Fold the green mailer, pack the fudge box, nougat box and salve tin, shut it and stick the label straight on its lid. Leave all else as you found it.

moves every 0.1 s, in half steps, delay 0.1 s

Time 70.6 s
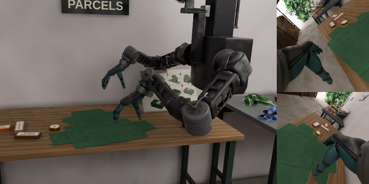C514 R467594636500600499403499476096t515488623i521606624m504606625r487607622e539571717 L492610552500600500597500523096t515512623i521394624m504394625r487393622e555582477

hold
R500496500 L500496500
R500488500e500488500 L500488500e500488500
R500474500e500472500 L500474500e500474500
R498462501e500460500 L500462500e500460500
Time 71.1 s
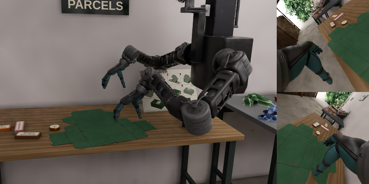C514 R467592636500600499403499476096t515488623i521606624m504606625r487607622e538571717 L492609552500600500597500523096t515512623i521394624m504394625r487393622e555581477

R500452500e497456499 L500452500e498456501
R500448500e497456499 L500448500e498454501
R500450500e497456499 L500450500e498454501
R500454500e500458500 L500454500e500456500
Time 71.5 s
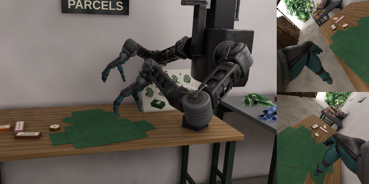C514 R467582636500600499403499476096t515488623i521606624m504606625r487607622e538562717 L492599552500600500597500523096t515512623i521394624m504394625r487393622e555573477

R500456500e500456500 L500456500e500458500
R500458500e500456500 L500458500e500458500
R500460500e500458500 L500460500e500458500
R500460500e500460500 L500460500e500458500
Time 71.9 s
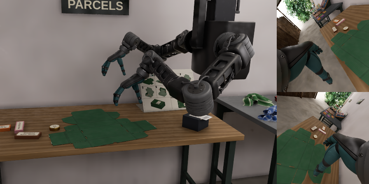C514 R467573636500600499403499476096t515488623i521606624m504606625r487607622e538553717 L492589552500600500597500523096t515512623i521394624m504394625r487393622e555563477

R500458500e500458500 L500458500e500458500
R500458500e500458500 L500458500e500458500
R500460500e500458500 L500460500e500458500
R500460500e500460500 L500460500e500460500
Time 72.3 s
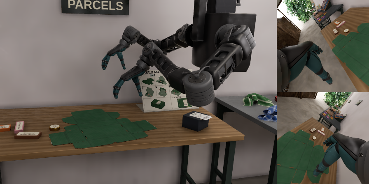C514 R467564636500600499403499476096t515488623i521606624m504606625r487607622e538544717 L492581552500600500597500523096t515512623i521394624m504394625r487393622e555555477

R500460500e500460500 L500460500e500460500
R500458500e500460500 L500460500e500460500
R500462500e500460500 L500462500e502460499
R500470500e504460501 L500470500e504462499
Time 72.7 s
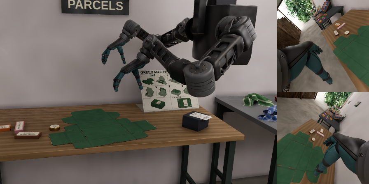C514 R467556636500600499403499476096t515488623i521606624m504606625r487607622e538536717 L492572552500600500597500523096t515512623i521394624m504394625r487393622e555546477

R500482500e504470501 L500482500e504472499
R500494500
hold
hold
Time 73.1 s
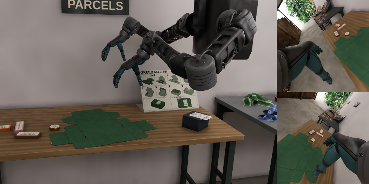C514 R467553636500600499403499476096t515488623i521606624m504606625r487607622e539530717 L492569552500600500597500523096t515512623i521394624m504394625r487393622e555541477

hold
hold
B500500498
B501500491
B502500481
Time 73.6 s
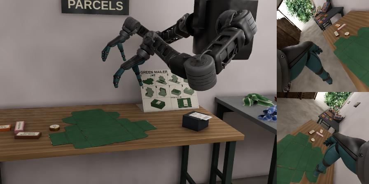C514 R467553637500600499403499476096t515488623i521606624m504606625r487607622e539530717 L492569553500600500597500523096t515512623i521394624m504394625r487393622e555541477

B504500470
B505500459
B506500449
B507501440
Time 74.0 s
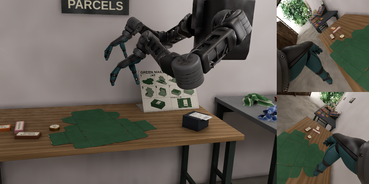C514 R471553649499600499401499485096t515488623i521606624m504606625r487607622e548530721 L487569563500600500599500514096t515512623i521394624m504394625r487393622e545541480

L500500500 B508501433
B509501427
B509502423
B510503419
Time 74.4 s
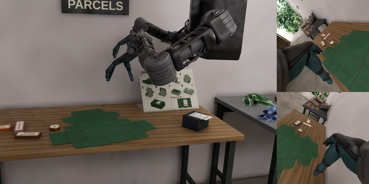C514 R481553672499600499400499505096t515488623i521606624m504606625r487607622e570530728 L480569584500600500600500494096t515512623i521394624m504394625r487393622e522541492

B510503417
B510504416
B509505418
B508505421
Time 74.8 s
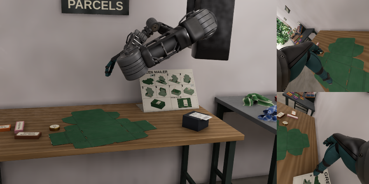C514 R499552695499600499404499529096t515488623i521606624m504606625r487607622e599530729 L477569611500600500595500470096t515512623i521394624m504394625r487393622e496541510

B508505425
B507505430
B506505437
B505504446
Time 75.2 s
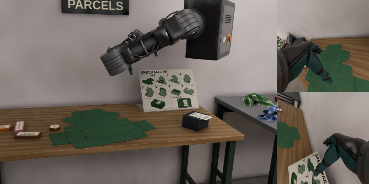C514 R520552711499600500412499548096t515488623i521606624m504606625r487607622e625530722 L481569633500600500587500451096t515512623i521394624m504394625r487393622e477541532

B504503455
B503503465
B501502476
B501501487
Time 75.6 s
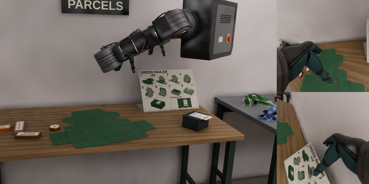C514 R534553718499600500419499559096t515488623i521606624m504606625r487607622e641530715 L485569645500600500580500440096t515512623i521394624m504394625r487393622e468541547

hold
hold
hold
hold
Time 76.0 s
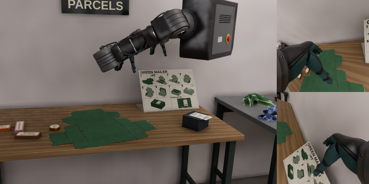C514 R535553718499600500420499560096t515488623i521606624m504606625r487607622e643530714 L485569646500600500580500439096t515512623i521394624m504394625r487393622e467541549

hold
hold
hold
Re503486503
Re509464510
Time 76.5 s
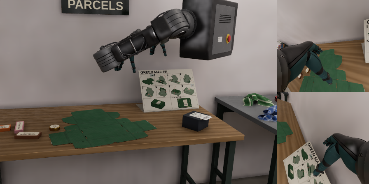C514 R535553718499600500420499560096t515488623i521606624m504606625r487607622e643530714 L485569646500600500580500439096t515512623i521394624m504394625r487393622e467541549

Re513450513
Re512450511
Re507454508
Re506460506
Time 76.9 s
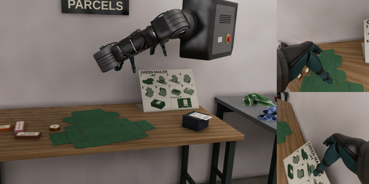C514 R535553718499600500420499560096t515488623i521606624m504606625r487607622e645522716 L485569646500600500580500439096t515512623i521394624m504394625r487393622e467541549

R501500502e506466504
hold
hold
hold
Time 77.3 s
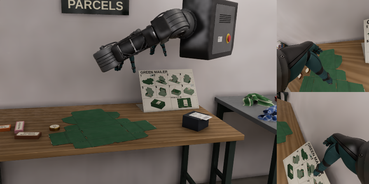C514 R535552718499600500420499560096t515488623i521606624m504606625r487607622e646515717 L485569646500600500580500439096t515512623i521394624m504394625r487393622e467541549

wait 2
Ri499500500m500491500r500498500
Ri497500500m500470494r500475500
Ri495500500m501447474r501445484
Ri495500500m502449453r502440459
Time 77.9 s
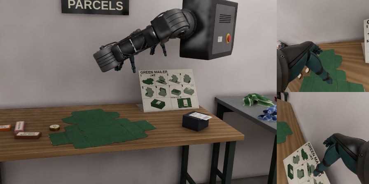C514 R535553718499600500420500560096t515488623i520606624m504595625r487600622e646515717 L485569646500600500580500439096t515512623i521394624m504394625r487393622e467541549

Rm502469457r503461446
Rm501490474r502488463
Rr501498483
Rr500500495
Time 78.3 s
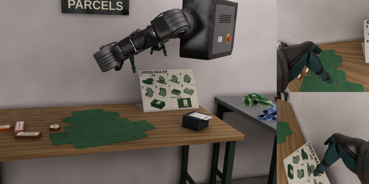C514 R535553718499600500420499560072t515488623i515605624m506544577r490541571e646515717 L485569646500600500580500439096t515512623i521394624m504394625r487393622e467541549

Rr500499497
hold
R495508491500502500500t500505502i500490502 L492508494499502498500t500492501i500507501m500508500r500508500
R480536465499504503500 L466534480494504494500t500489501i500512501m500512500r500512500
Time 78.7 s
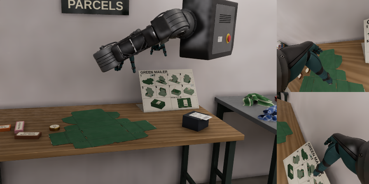C514 R535553718499600500420500560072t515488623i515605624m506544575r490540566e646515717 L485569646500600500580500439096t515512623i521394624m504394625r487393622e467541549

R463564439496506506500t500504501i500491501 L441560463488508489500t500488501i500514501m500512500r500512500
R454576425496508506500t500506500i500495500 L428572454487510485500t500488500i500512500m500512500r500512500
R454574425496510506500i500496500 L429572456487510485500t500488500i500511500m500512500r500512500
R455574427496510508500t500505500i500495499 L429572458487510485500t500488500i500510500m500512500r500512500
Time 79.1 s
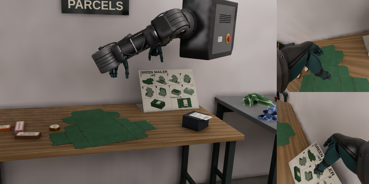C514 R529563708496600498422499563060t515494624i515594625m506544575r490540566e638526717 L476579640507600493576490436075t515499624i521410626m504407625r488407622e467540539

R455576428496508508500t500505500i500495497 L429572458487510485500t500493500i500503500m500502500r500506500
R455576428497508505500t500506500i500495494e446572476 L429570456487510487500t500499500i500501500m500501500r500501500
R455574428497508505500i500496492 L431570456487510487500t500495500i500504500m500502500r500502500
R455574428496508508500t500505496i500496492 L431572458487510487500t501481498i500512499m500508499
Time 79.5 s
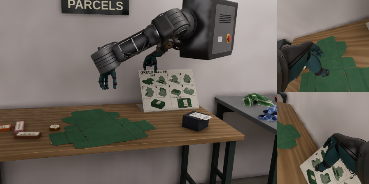C514 R519579693492600495427497568049t515501624i515587622m506544575r490540566e627543713 L462594631516597482569476432057t515488624i521417626m504416625r488417622e468539530

R456576426496508506500t500505493i500496492 L432572459487510487500t500499500i500501500m500501500r500502500e499498498
R456574426496508506500t499505493i500495493 L434574461487510487500t500503500i500498500m500501500e498500507
R455574427496508508500t499504493i500495493 L440574465490508489500
R456574426496508508500t500505491i501495495 L457580472491506492500
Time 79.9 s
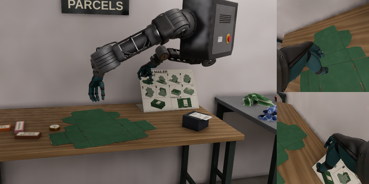C514 R511592679488599493430497572040t516507620i515582613m506544575r490540566e616557704 L449608623523594473562465430043t516480624i521423625m504420625r488419622e468539530

R459576427496508506500t501505492i501496498e454548444 L472582480494504496500t500502500
R458574430497508505500t501505493i501495500e454542444 L484580489497502497500
R459574434498508507500t501505496i501495500e460536442 L490578495
R463576439496508506500t501505497i501495500e467532444 L497580499
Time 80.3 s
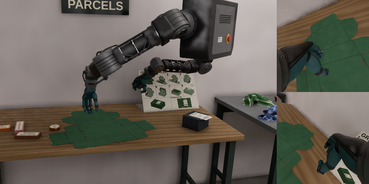C514 R500609662483598491436496576030t516514609i516575608m506544575r490540566e606567692 L441626617528590467557457430051t515486624i521420625m504420625r488419622e469544534

R471578451497506505500t500504499i500495500 L499572498
R477576463497504505500t500505499i500495500 L500548500
R484574472t500504500i500495500 L498526501
R490572482499502503500t501504500i501495500 L500516500
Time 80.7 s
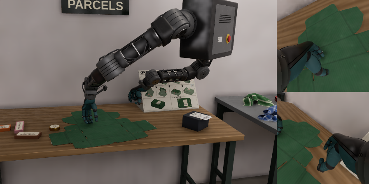C514 R494625651479597490439495579021t516519606i517569608m506544575r490540566e600573681 L440640617528590466557456430052t515487624i521420625m504420625r488419622e472549539

R495570491i501495500e489508478 L501514502
R499568496t501504500i501495500e490506482 L500516500
R500558500t500504500i500495500e491504484 L501520497i500498500
R502536499t500505500i500495500e497504491 L504522494i500495500
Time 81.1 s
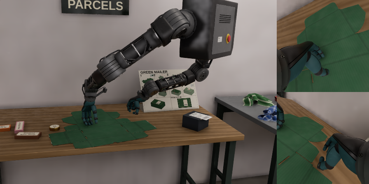C514 R492640649478597489440495580014t517524606i518563608m506544575r490540566e598575675 L440642618527590467557457430049t515487624i521424625m504422625r488419622e473550540

Rt500504500i500495500 L508526491i500492501m500496501
Rt501504500i501495500 L508524491i500490502m500493502
Rt501504500i501495500 Li500487502m500491502
Rt500504500i500495500 L511522488495502497500i500484502m500489503r500496501
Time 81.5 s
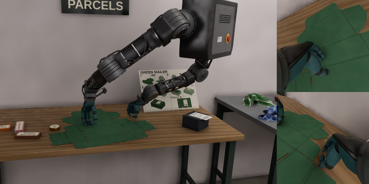C514 R491644648477597489440495580006t517529607i518558608m506543575r490540566e598576674 L439643619526591468557459429044t515487624i521429624m504426623r488422621e473550541

R504500499t500504500i500495500 Li500482502m500488503
Rt500505500 Li500480502m499486503r500495501
Li500479501m499485503
Rt500504499 Li500477501m499484503r500495500
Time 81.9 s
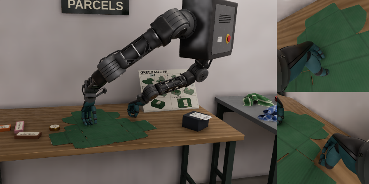C514 R492644648477597489440495580000t518534607i519552609m506543574r490540566e598576674 L439643618526591468557459429045t515487624i521428624m504426624r488421622e473550541

R506500500t500504499i500499499 Li500476500m499484502
Rt500503500 Li500475500m499483502r499495500
Rt500504500 Li500473500m500482502
Rt500504500 Li500472499m500481502
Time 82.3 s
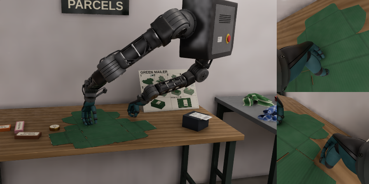C514 R492644648477597489440495580000t518539606i519552608m506543574r490540566e598576674 L439643618526591468557459429046t515487624i521427624m504424624r488419621e473550540

Rt500501499i500498499 Li500471499
Rt500501498i501496498m500500498r500500498 Li500470499m500481503
R503508501m500500497r500500497 Li500469498m500480502
R501520504t500502499m500500497r500500497 Li500468498r500498501
R501526504m500500497r500500497 Li500467497m500479502
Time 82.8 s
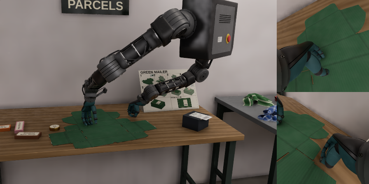C514 R492645648477597489440495580000t517539606i519551608m506543573r490540564e598576674 L439643618526591468557459429047t515487624i521426625m504423624r487418621e473550540

R503524503i500498499m500500497r500501498
R503520501m500500497r500501498 Li500466497m499478502r500499500
R503516501
R501510502t501503499i501497498 Li500466496
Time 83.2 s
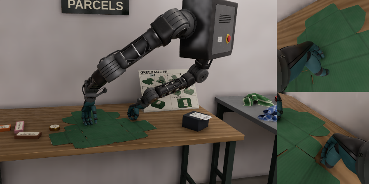C514 R492650648477597489440495580000t517540606i519551608m506544569r490541561e597576672 L439643618526591468557459429049t515487624i521425625m504421624r487417622e473550540

Rt502510495i502490493 Li500465496m499478502r501500500
R498510501t503517490i504484488m500500499r500501499 Lm499477503r500501500
R493510498t504520488i504482486m500500497r500501497 Li501464496
R489508497
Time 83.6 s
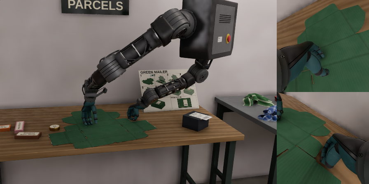C514 R491650648477597489440495580000t517540604i520550607m506544568r490541561e597576672 L439643618526591468557459428049t515487624i521424625m504421624r488417622e473550540

R488508496t504519488m500500497r500501497 Li501464495m499476502r500501500
R490510495m500501498 Li501464495m499476502
R487510492m500501498r499501498
R487510492m500501498 Lm499476502
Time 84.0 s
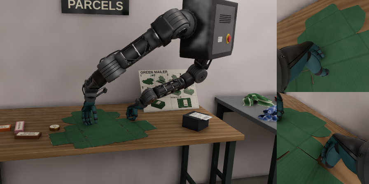C514 R490650648478597489440495580000t517541604i520550607m506544565r490543557e595576670 L439642618526591468557459429050t515487624i521423624m504421625r487418622e473550540

Lm499476502
hold
R497510492 Li501477496m500483501
Ri504483487 Li502479497m500485501
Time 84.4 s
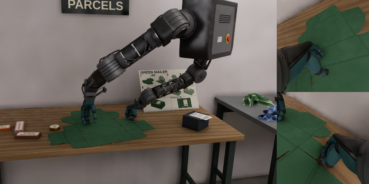C514 R488650648477597490440494580000t517541604i520550607m506545563r489543556e594576670 L438642619525592470558461428059t515487624i521412624m503414626r487419622e473550540

R495510491t503514492i503487491m500501498r500501498 Li502481498m500486502
R492510490t502509495i502491494m500501497 Li502482499m500487502
R490510489t501504498i501496497r500501498 Li502484499m500489502
Rt501499500i501501500m500501498r500501498 Li502485499
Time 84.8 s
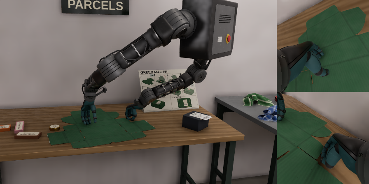C514 R488650648477597490440495580000t517540604i520550606m506546560r489544554e594576669 L438642619524592470558462428058t515487624i521413625m503415626r487419622e473550539

Rt501499501m500499502r500500501 Li502486499m501490501
Ri500502501m500499505r500499503 Li502487499m501491501
Rt501504499i501498499m500498507r501498505 Li502488500m501491501
R491498486t502511494i502491494 Li502489500m501492501
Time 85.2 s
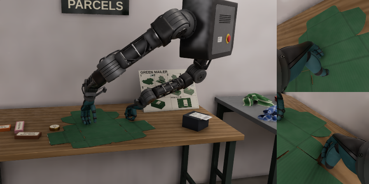C514 R488650648477597490441494580000t517539603i520550605m506545563r489543556e593576669 L438642619524592471558462428057t515487624i521414625m504416626r487419622e473550539

R489486487t503517489i504486489m500500501r500499501e489496504 Li502489500m501493501
R487476485t502514491i503488491m500500497r500501498e487494506 Li502490500m501493501
R487468485t502509494i503492494 Li502491500m500494500
R482466483t501505497i502496497m500500497r500501498 Li502492500m500495500
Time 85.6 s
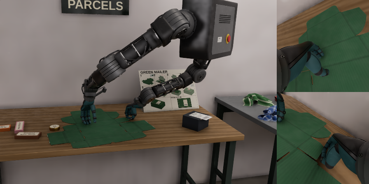C514 R488648648478597490441495580000t517540603i520550606m506544564r490542557e593576670 L438642619524592471558462428056t515487624i521415626m504416626r487419622e473550540

R477464480t501500500i501501500m500501497r500501498
R470462478t500497502i500503502m500501498 Li502493500m500496500
R476466485m500500501r500500501 Lm500497500
R468470481t500499501i499501501m500499504r500499503 Li501494501m500498501
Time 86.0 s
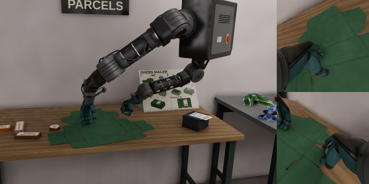C514 R483641645477597489440495580000t517539604i521551606m506545561r490544555e591575670 L437642619525592471558462428056t515487624i522416625m505416626r487419622e473550540

R460478475t501509495i501492494m500499505r500498504 Li501495501m500499501
R455488473t503517489i503485488r500499502e449488475 Li501496501
R455496473t503518488i504484488m500501500r500500499e446486470 Lm499500500
R455508471t502513492i503488492m500500497r500501497e444482466 Li500496501
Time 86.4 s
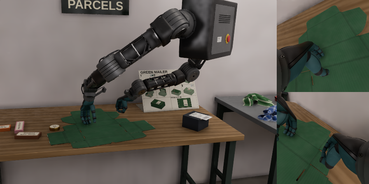C514 R472635640477597489440495580000t517539604i519551606m506544566r490542558e582574666 L437642620525592471558462428055t515487624i521417626m504417626r487419622e473550540

R457518472t502509495i503492495m500500497e438474472 Li500497501m500501500
R460526475t501504498i502496498m500500497r500501498e437470476
R468530481t501500500i501500500m500501497r500501498e444470477 Lm500502499
R480534484t500499501m500501500r500501500e455474477 L524534477i501497500m500502499
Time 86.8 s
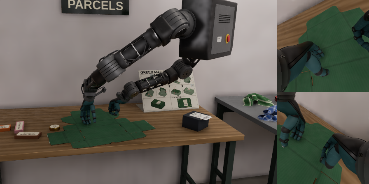C514 R463638636477597490440495580000t517539604i519551606m506544563r490543555e570569660 L437642620525592471558462428054t515487624i521418626m504417626r487419622e473550540

R489532487m500500503r500499502e462476481 Li501497500
R495528491m500499505r500498504e471482482 Li501498500
R498524494t501505497i501495497m500499505r500498504e478486484 Li501499501
R508500497t502513492i502489492e492492513
